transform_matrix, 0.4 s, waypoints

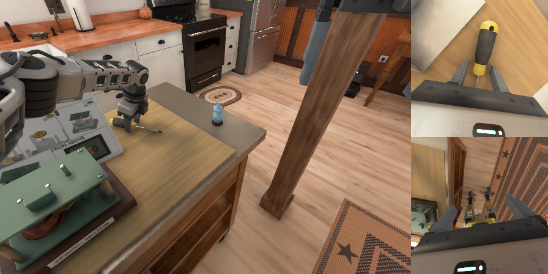R 395 -84 352, 0 0 -100, 0 -100 0, 110. L 568 454 30, -2 31 -95, 100 6 0, 49. Base. Head 18 41. Camera 120 26 456, 72 24 -66, 31 -95 0
right matrix: 1.000 0.000 0.000 0.395 0.000 -1.000 0.001 -0.084 0.000 -0.001 -1.000 0.352; gripper: 0.110
left matrix: -0.060 0.998 -0.020 0.568 0.949 0.063 0.308 0.454 0.308 0.000 -0.951 0.030; gripper: 0.049
base: 0.000 0.000 0.000
head: 0.317 0.715

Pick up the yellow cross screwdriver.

left matrix: -0.061 0.998 -0.017 0.568 0.949 0.063 0.308 0.454 0.309 0.002 -0.951 0.030; gripper: 0.000
base: 0.000 0.000 0.001
